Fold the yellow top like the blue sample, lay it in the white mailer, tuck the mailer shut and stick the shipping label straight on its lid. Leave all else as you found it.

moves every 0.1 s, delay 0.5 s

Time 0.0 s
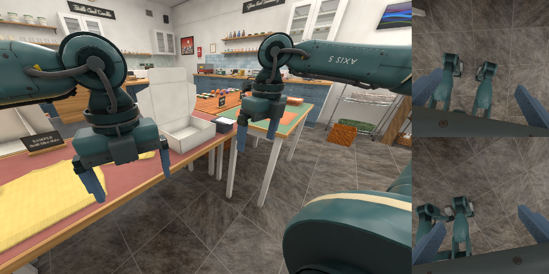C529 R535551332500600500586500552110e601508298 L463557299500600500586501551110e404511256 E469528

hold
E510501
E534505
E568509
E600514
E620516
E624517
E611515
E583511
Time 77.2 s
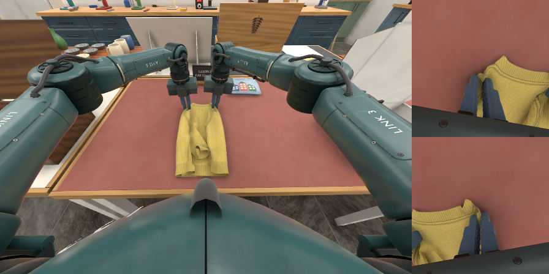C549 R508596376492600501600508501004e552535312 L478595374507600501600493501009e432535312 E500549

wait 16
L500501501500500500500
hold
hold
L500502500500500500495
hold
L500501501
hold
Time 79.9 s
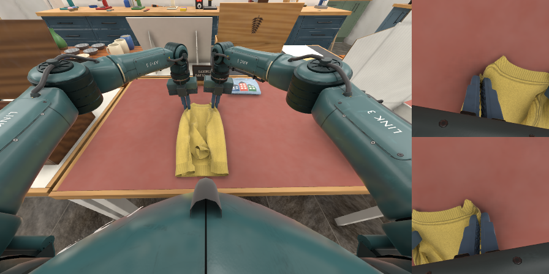C549 R508596376492600501600508501004e552535312 L478595374506600501600494501005e432535312 E500549

L500501501
L500501501500500500490
hold
hold
hold
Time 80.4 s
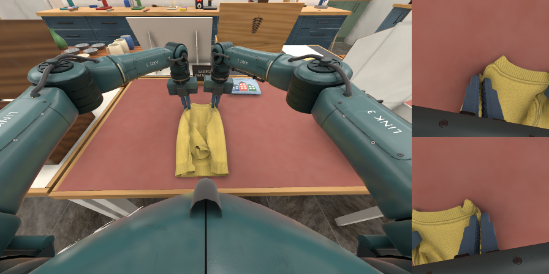C549 R508596376492600501600508501004e552535312 L478595374506600501600494501006e432535312 E500549

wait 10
L500502501499500499500
hold
hold
R499501499 L501501499501500500500
R499498497501500500500 L502499497502500500500
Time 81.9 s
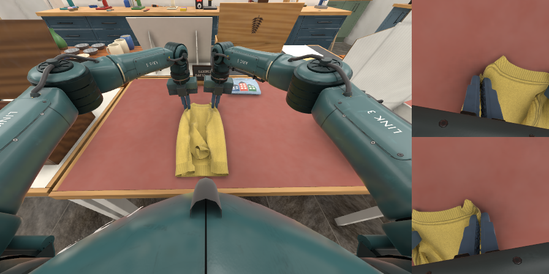C549 R508596376492600501600508501004e552535312 L478595374506600501600494501005e432535312 E500549

R500493494502500500500 L502495495502500500500
R500488492503500500500 L501489493503500500500
R500484491503500500500 L500484490504500499500
R500482489504500501500 L500482489505500499500
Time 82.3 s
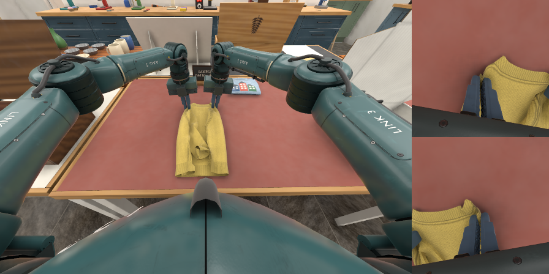C549 R508595376493600501600507501004e553534312 L478595374507600500600493501005e432535312 E500549

R501481487505500501500 L500483488505500499500
R501481485505500501500 L500482487505500500500
R500482485504500501500 L500482487506500500500
R500483485505500501500 L500482488506500499500
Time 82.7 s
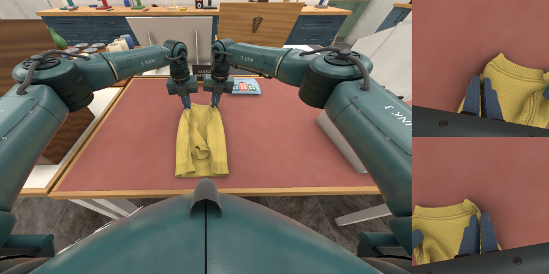C549 R508591373493600505600507501004e560530311 L479591370508600505600492501005e426532311 E500549

R501484485505500501500 L501484487505500499500
R501485484505500501500 L501484486505499500500
R501486483506500501500 L501485485506499500500
R501487482507501500500 L500486484507500499500
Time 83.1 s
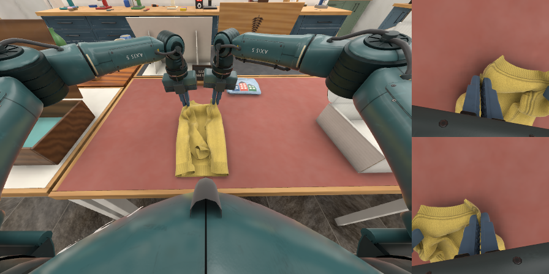C549 R508583367491599513600509502004e569523309 L479583365508599514600492500005e418527308 E500549

R501488482507501501500 L500488483507500499500
R501490481507500501500 L500489484508500499500
R501492483506500501500 L501491485507500499500
R500494486505500501500 L501493487506500499500
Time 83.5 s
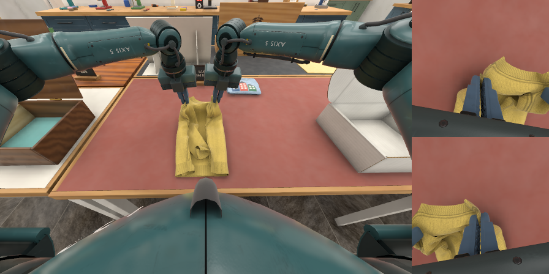C549 R509576360490597522599510503004e577518306 L479576359509597522600491500005e412523305 E500549

R500496490504500500500 L501496490504500500500
R501497493503500500500 L500498493503500500500
R501498496
R500500499 L500500499
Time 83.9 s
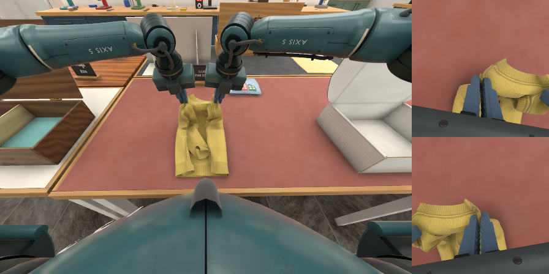C549 R509571352488594532599511503004e584514302 L479572352511594533599489499005e406520302 E500549

R499501500500500500500
hold
hold
hold
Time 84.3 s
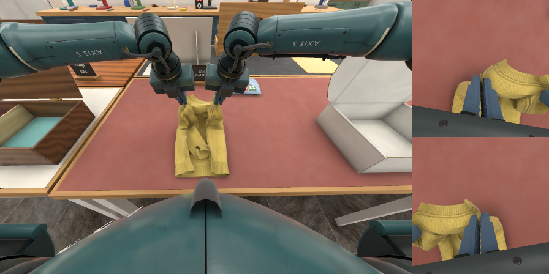C549 R509570349488592537599511504004e586512301 L479570349511592538599488498005e404519300 E500549

L500499500
hold
hold
hold
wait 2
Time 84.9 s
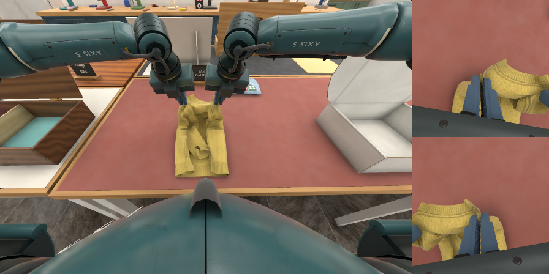C549 R509570349488592537599511504004e586512301 L479570349511592537599488498005e404519300 E500549

B493500500
B479500500
L500499498 B463500500
B453500500
B450500500
B455500500
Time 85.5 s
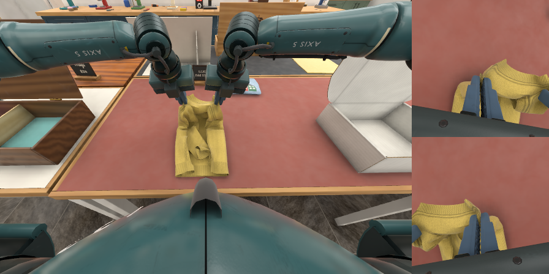C549 R509570349488592536599511504004e586512300 L479570348511592537599488498005e404519300 E500549

B467500501
B485500501
hold
hold
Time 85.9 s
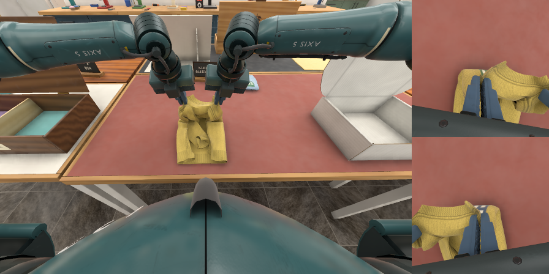C549 R509570349488592537599511504004e586512298 L479570348511592537599488498005e404519298 E500549

hold
R500499499
hold
hold
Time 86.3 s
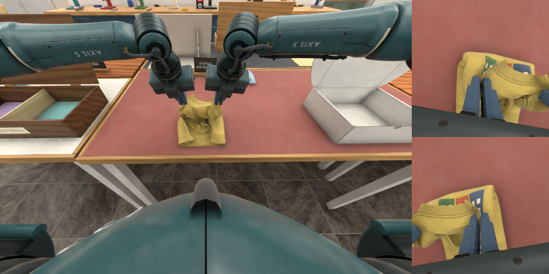C549 R509570349488592537599511504004e586512302 L479570349511592538599488498005e404519301 E500549

R500500498501500500500 L500500498501500500500
R500501496503500500500 L500501497503500500500
R501502495505501500500 L499502496505499500500
R501503493506501501500 L499503494506499499500
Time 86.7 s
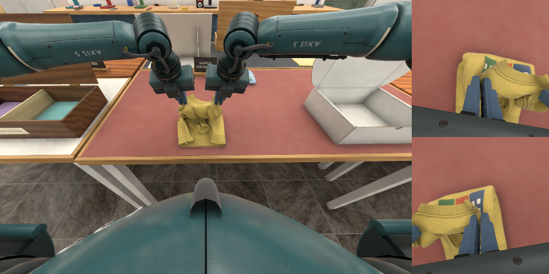C549 R509570349488592537599511504004e586512301 L479570348511592537599488498005e404519300 E500549

R501504490507500501500 L499503492507500499500
R501505489509500501500 L500504490509500499500
R500506489509501501500 L500505490509499500500
R500506489509501501500 L499506490509499500500
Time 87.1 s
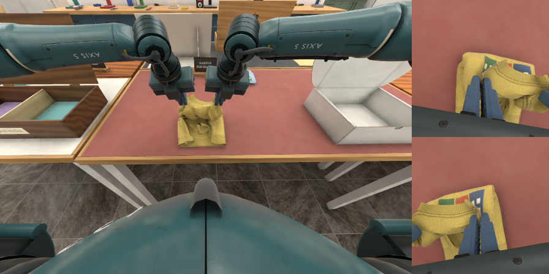C549 R509570348488591540599511504004e587512300 L479571347511590541599488498005e403519300 E500549

R501506489509501500500 L499506490509500499500
R502507489510501500500 L499506490510500499500
R501508490510501500500 L499507491510499500500
R501508490509500501500 L500508491509499500500
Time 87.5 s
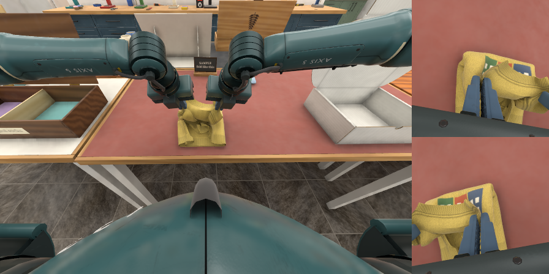C549 R509572343487585551599513504004e589512299 L479572343512585552599487497005e400520298 E500549

R501509490509500501500 L500508491509500499500
R501509490509501501500 L500508491510500499500
R501510490510501500500 L500510491510499499500
R501510490510500500500 L500510491509499500500
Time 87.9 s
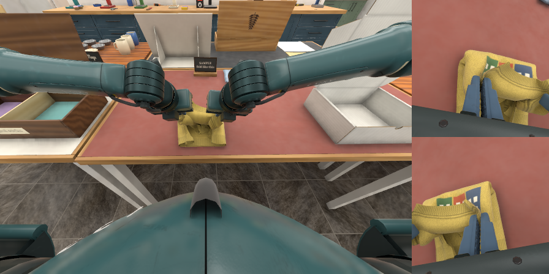C549 R509575339487576563599513505004e590512299 L479575339513576564599487496005e398522298 E500549

R501511491509500500500 L500511492509499500500
R500511492509501500500 L500511493510499500500
R500512493509501500500 L500512493509499500500
R500513493509501500500 L500512493509500500500e510508507
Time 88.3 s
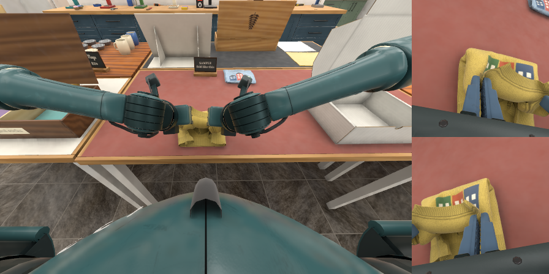C549 R510579334486566574599513506004e588516301 L479579335513566574599486495005e399526299 E500549

R501511494508501500500 L504511493507501499500e523484510
R501509496506500500500 L502510495506500499500e536460512
R501507497504500500500 L499507498504499500500e539458508
R500505498503500500500 L498505499503499501500e530470505
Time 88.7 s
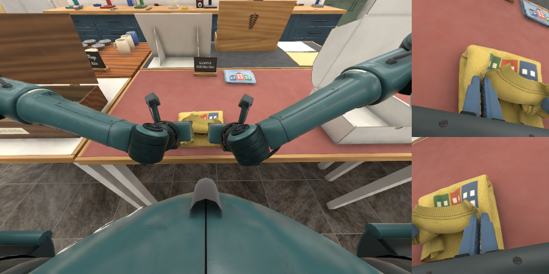C549 R510584330486555582599513508004e583521305 L479584332512555582599487494005e402532302 E500549

R499504499 Le518485502
R500502500
hold
hold
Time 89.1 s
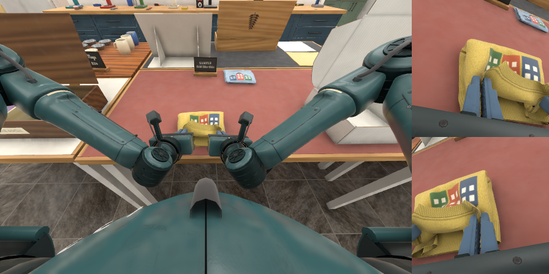C549 R510587328486547587599513508004e579526307 L479588330513547587599487493005e414520306 E500549

R500500500502501500500e492494502 L500500499502500500500e511491502
R500500499504501500500e484489503 L500500498504500500500e526482502
R500499498506501500500e473481503 L501499496505500500500e542477500
R501498499508501500500e464475501 L500499496507499500500e549478500
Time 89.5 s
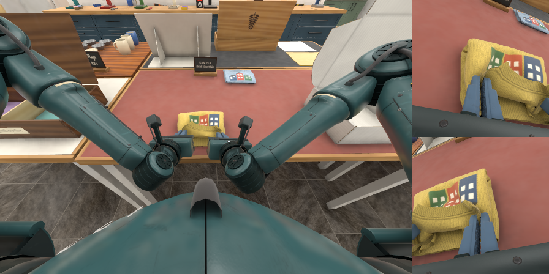C549 R510588328486546588599513509004e578527308 L479588330512546588599487493005e419516306 E500549

R501497499508501500500e462478500 L499498497508499500500e544488499
R501497499508501500500e466486499 L499498497508499499500e532498501
R501498499507501500500e473494499 L500498497507499499500
R501499499505501500520 L501498497505500500519
